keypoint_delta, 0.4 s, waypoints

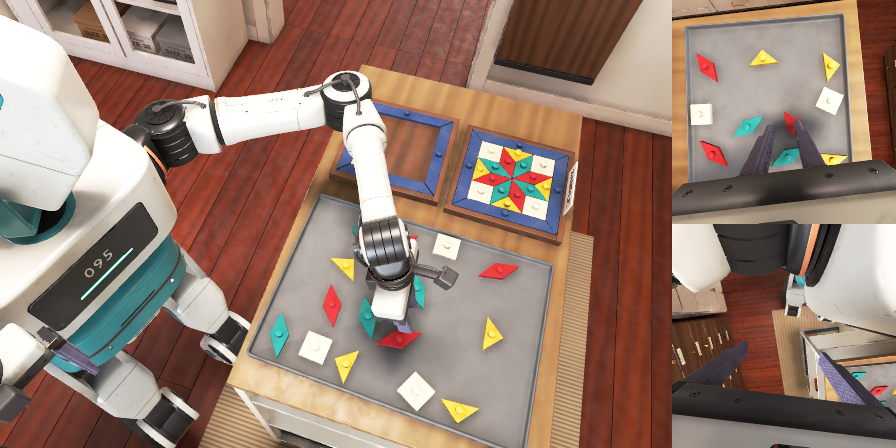R -384 710 123, 0 100 0, 56 0 83, 128. L 134 853 308, 25 97 -6, -25 1 -97, 36. Base. Camera 936, 1 86 50, 100 -1 0

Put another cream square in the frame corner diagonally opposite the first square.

R500500499500501501500500501 L517523386502499499502499499
